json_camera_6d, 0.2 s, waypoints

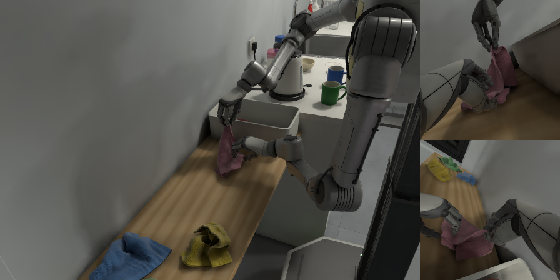R 77 -72 1343, -11 89 44, -84 15 -52, 2, tips 17 43 134, 26 59 136, 7 62 137, -11 53 131. L 130 60 1331, -41 51 76, 83 56 7, 32, tips 15 -27 134, 25 -75 135, 7 -75 135, -11 -76 131. Camera 818, -6 -84 -54
{"right": {"position": [0.077, -0.072, 1.343], "rotation": [0.533, 0.432, -0.727, -0.838, 0.154, -0.523], "gripper": 0.002, "thumb": [0.017, 0.043, 0.134], "index": [0.026, 0.059, 0.136], "middle": [0.007, 0.062, 0.137], "ring": [-0.011, 0.053, 0.131]}, "left": {"position": [0.130, 0.060, 1.331], "rotation": [0.390, -0.653, 0.649, 0.825, 0.561, 0.069], "gripper": 0.032, "thumb": [0.015, -0.027, 0.134], "index": [0.025, -0.075, 0.135], "middle": [0.007, -0.075, 0.135], "ring": [-0.011, -0.076, 0.131]}}

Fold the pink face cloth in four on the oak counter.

{"right": {"position": [0.077, -0.072, 1.343], "rotation": [0.534, 0.432, -0.727, -0.838, 0.154, -0.524], "gripper": 0.000, "thumb": [0.019, 0.058, 0.129], "index": [0.024, 0.049, 0.132], "middle": [0.006, 0.053, 0.133], "ring": [-0.011, 0.053, 0.131]}, "left": {"position": [0.127, 0.065, 1.336], "rotation": [0.392, -0.653, 0.647, 0.825, 0.561, 0.066], "gripper": 0.032, "thumb": [0.014, -0.026, 0.134], "index": [0.025, -0.075, 0.135], "middle": [0.006, -0.075, 0.135], "ring": [-0.011, -0.076, 0.131]}}
